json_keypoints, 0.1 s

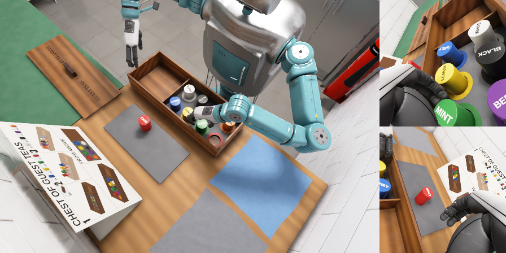R 488 -231 202, 0 0 -100, 82 57 0, 79, tips 15 -1 124, 22 94 125, 4 94 125. L 479 112 69, 0 0 -100, -42 91 0, 52, tips 15 -13 125, 21 -80 126, 4 -80 125. Base. Camera 818 319 844, -34 -27 -90, -67 74 3
{"right": {"points": [487.9, -231.3, 322.3, 447.3, -259.3, 202.1, 528.8, -202.3, 202.4], "thumb": [15.2, -0.5, 124.4], "index": [21.5, 94.0, 125.5], "middle": [4.2, 93.9, 125.3]}, "left": {"points": [478.5, 112.0, 189.4, 463.2, 145.0, 69.4, 493.8, 79.4, 69.4], "thumb": [14.8, -12.9, 124.7], "index": [21.0, -80.4, 125.6], "middle": [4.2, -80.1, 125.2]}, "base": [0.0, 0.0, 0.000]}

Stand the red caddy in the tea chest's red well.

{"right": {"points": [487.9, -231.3, 322.3, 447.3, -259.3, 202.1, 528.8, -202.4, 202.4], "thumb": [15.3, 0.2, 124.4], "index": [21.5, 93.6, 125.4], "middle": [4.2, 93.7, 125.3]}, "left": {"points": [478.5, 112.1, 206.9, 463.3, 145.0, 86.9, 493.9, 79.4, 86.9], "thumb": [14.8, -13.0, 124.7], "index": [21.0, -81.3, 125.6], "middle": [4.3, -80.2, 125.2]}, "base": [0.1, -0.1, 0.000]}
